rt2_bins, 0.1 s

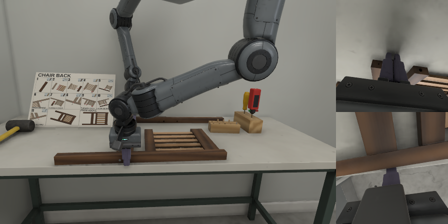R -150 71 19, 12 22 -97, 88 -47 0, 0. L 12 364 18, -20 -37 -91, 88 -48 0, 6. Base. Camera -401 -497 349, 57 78 -25, 81 -58 4

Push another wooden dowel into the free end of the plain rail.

0 129 129 128 128 128 128 255 127 127 128 128 128 128 255 128 128 128
